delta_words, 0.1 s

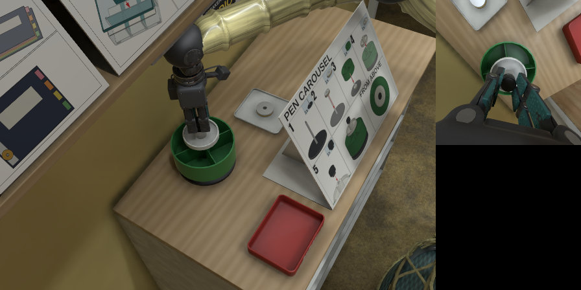R -120 826 660, 0 100 0, 5 0 -100, 26. Camera 1001, -7 81 58, 100 9 0

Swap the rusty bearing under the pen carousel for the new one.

R right 0 cw 2 open 11
